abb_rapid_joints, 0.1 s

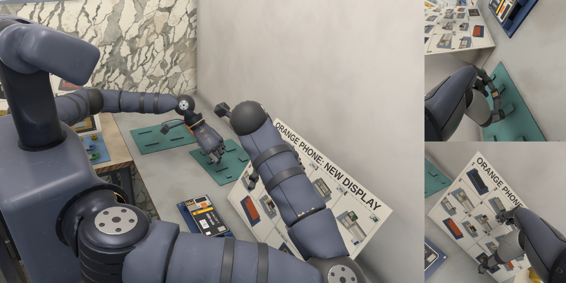R joints 81 50 -57 127 -115 103 -114, 476 -181 237, 0 0 -100, 100 0 0, 96, tips 15 -12 123, 21 106 124, 4 106 125, -13 107 122, -28 104 102. L joints 68 47 -76 88 102 -53 -77, 590 159 35, 39 -5 -92, 16 99 1, 12, tips 17 -27 107, 17 -65 108, 6 -43 69, -10 -41 62, -22 -40 56. Torso joints 643. Base. Camera -48 -591 749, 54 65 -54, 78 -63 2
T_ROB_R: MoveAbsJ [81.4,49.9,-56.9,127.0,-115.0,102.6,-114.0], vmax, fine, tool0;
T_ROB_R: g_MoveTo 96.0;
T_ROB_R: Set_thumb [14.9,-12.0,123.1];
T_ROB_R: Set_index [21.1,105.6,124.2];
T_ROB_R: Set_middle [3.9,106.3,125.3];
T_ROB_R: Set_ring [-12.6,106.7,121.6];
T_ROB_R: Set_little [-28.2,104.4,102.2];
T_ROB_L: MoveAbsJ [68.3,46.9,-75.6,88.1,101.6,-53.3,-77.1], vmax, fine, tool0;
T_ROB_L: g_MoveTo 12.0;
T_ROB_L: Set_thumb [17.5,-27.2,106.8];
T_ROB_L: Set_index [17.5,-65.0,107.5];
T_ROB_L: Set_middle [6.4,-43.4,69.4];
T_ROB_L: Set_ring [-9.8,-41.0,61.8];
T_ROB_L: Set_little [-21.6,-40.0,55.9];
Set_torso [643.0];
Set_base [0.0,0.0,0.0];

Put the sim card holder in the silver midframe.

T_ROB_L: MoveAbsJ [70.3,46.1,-78.6,91.3,92.5,-49.5,-53.8], vmax, fine, tool0;
T_ROB_L: g_MoveTo 10.0;
T_ROB_L: Set_thumb [17.4,-28.3,105.5];
T_ROB_L: Set_index [17.7,-63.9,106.9];
T_ROB_L: Set_middle [6.3,-43.4,69.9];
T_ROB_L: Set_ring [-9.9,-41.2,61.7];
T_ROB_L: Set_little [-21.3,-40.0,55.9];
Set_base [0.1,0.0,0.0];
